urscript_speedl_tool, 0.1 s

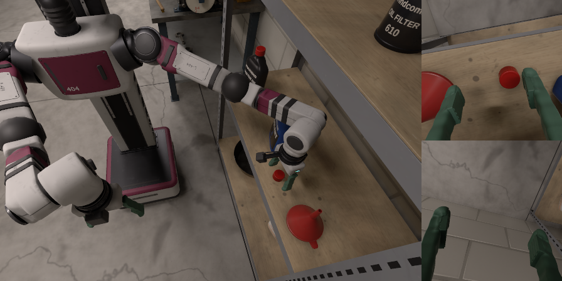R -226 546 158, 0 100 0, 98 0 22, 100. L 226 649 317, 2 100 0, -31 1 95, 76. Camera 1373, 0 82 57, 100 -1 0

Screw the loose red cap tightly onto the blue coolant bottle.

speedl(in_tool([0.000, 0.000, 0.000, 0.00, 0.00, 0.00]), a=5) # right
rq_move(0) # right
speedl(in_tool([-0.100, 0.054, 0.076, -0.06, 0.02, -0.99]), a=5) # left
rq_move(66) # left
